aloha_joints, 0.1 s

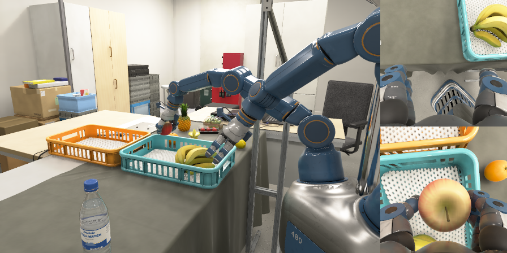R joints 38 42 -30 52 14 51 80, 422 -732 158, 23 -30 -92, -79 -62 0, 65, tips 0 -45 116, 15 44 118, -16 41 117. L joints -46 33 11 113 125 -27 -36, 357 -217 222, 40 -39 -83, -70 -72 0, 115, tips 0 72 115, 15 -71 117, -15 -71 118. Torso joints 45. Camera 717 531 516, -31 -91 -26, -95 32 0
[-0.797, 0.571, 0.194, 1.969, 2.179, -0.470, -0.628, 1.00, 0.000, 0.072, 0.115, 0.015, -0.071, 0.117, -0.015, -0.071, 0.118, 0.658, 0.727, -0.530, 0.907, 0.237, 0.888, 1.402, 0.57, 0.000, -0.045, 0.116, 0.015, 0.044, 0.118, -0.016, 0.041, 0.117, 0.045]

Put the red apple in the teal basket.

[-0.798, 0.571, 0.194, 1.969, 2.179, -0.470, -0.628, 1.00, 0.000, 0.072, 0.115, 0.015, -0.071, 0.118, -0.015, -0.071, 0.117, 0.651, 0.782, -0.515, 0.922, 0.245, 0.821, 1.399, 0.44, 0.000, -0.034, 0.114, 0.015, 0.033, 0.116, -0.015, 0.033, 0.116, 0.045]
